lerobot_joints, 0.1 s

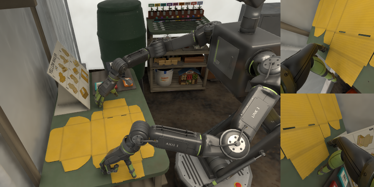R joints 65 28 -65 68 48 -65 5, 646 -193 805, 1 -29 -96, 88 46 -13, 96, tips 15 -12 123, 21 106 124, 4 106 125, -13 107 122, -28 104 102. L joints 57 32 -48 67 46 -66 -10, 646 273 804, 1 28 -96, -87 47 13, 96, tips 15 12 123, 23 -106 124, 6 -106 125, -10 -40 66, -21 -39 59. Torso joints 361. Base. Camera 639 728 1504, -15 -79 -59, -98 22 -3
{"right_j1.pos": 65.3, "right_j2.pos": 27.7, "right_j3.pos": -65.4, "right_j4.pos": 67.9, "right_j5.pos": 47.9, "right_j6.pos": -64.6, "right_j7.pos": 4.8, "right_grip.pos": 100, "right_thumb_x.pos": 14.9, "right_thumb_y.pos": -12.1, "right_thumb_z.pos": 123.1, "right_index_x.pos": 21.1, "right_index_y.pos": 105.7, "right_index_z.pos": 124.2, "right_middle_x.pos": 3.9, "right_middle_y.pos": 106.3, "right_middle_z.pos": 125.3, "right_ring_x.pos": -12.6, "right_ring_y.pos": 106.7, "right_ring_z.pos": 121.6, "right_little_x.pos": -28.2, "right_little_y.pos": 104.4, "right_little_z.pos": 102.2, "left_j1.pos": 57.3, "left_j2.pos": 32.1, "left_j3.pos": -48.4, "left_j4.pos": 67.1, "left_j5.pos": 46.1, "left_j6.pos": -66.4, "left_j7.pos": -10.3, "left_grip.pos": 100, "left_thumb_x.pos": 15.1, "left_thumb_y.pos": 12.3, "left_thumb_z.pos": 123.0, "left_index_x.pos": 23.2, "left_index_y.pos": -105.6, "left_index_z.pos": 124.3, "left_middle_x.pos": 5.9, "left_middle_y.pos": -106.2, "left_middle_z.pos": 125.3, "left_ring_x.pos": -10.1, "left_ring_y.pos": -40.2, "left_ring_z.pos": 66.2, "left_little_x.pos": -21.2, "left_little_y.pos": -39.0, "left_little_z.pos": 59.3, "t1.pos": 361.5, "forward.pos": 0.0, "left.pos": 0.0, "turn_left.pos": 0.0}

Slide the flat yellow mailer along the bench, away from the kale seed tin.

{"right_j1.pos": 65.0, "right_j2.pos": 27.5, "right_j3.pos": -65.5, "right_j4.pos": 67.6, "right_j5.pos": 47.8, "right_j6.pos": -64.2, "right_j7.pos": 4.8, "right_grip.pos": 100, "right_thumb_x.pos": 14.9, "right_thumb_y.pos": -12.0, "right_thumb_z.pos": 123.1, "right_index_x.pos": 21.1, "right_index_y.pos": 105.6, "right_index_z.pos": 124.3, "right_middle_x.pos": 3.9, "right_middle_y.pos": 106.3, "right_middle_z.pos": 125.3, "right_ring_x.pos": -12.6, "right_ring_y.pos": 106.7, "right_ring_z.pos": 121.6, "right_little_x.pos": -28.2, "right_little_y.pos": 104.3, "right_little_z.pos": 102.2, "left_j1.pos": 57.1, "left_j2.pos": 31.9, "left_j3.pos": -48.5, "left_j4.pos": 66.8, "left_j5.pos": 46.0, "left_j6.pos": -66.1, "left_j7.pos": -10.4, "left_grip.pos": 100, "left_thumb_x.pos": 15.1, "left_thumb_y.pos": 12.0, "left_thumb_z.pos": 123.1, "left_index_x.pos": 23.1, "left_index_y.pos": -105.7, "left_index_z.pos": 124.2, "left_middle_x.pos": 6.0, "left_middle_y.pos": -106.2, "left_middle_z.pos": 125.3, "left_ring_x.pos": -10.2, "left_ring_y.pos": -40.5, "left_ring_z.pos": 66.1, "left_little_x.pos": -20.9, "left_little_y.pos": -39.0, "left_little_z.pos": 59.3, "t1.pos": 361.5, "forward.pos": 0.0, "left.pos": -0.1, "turn_left.pos": 0.0}
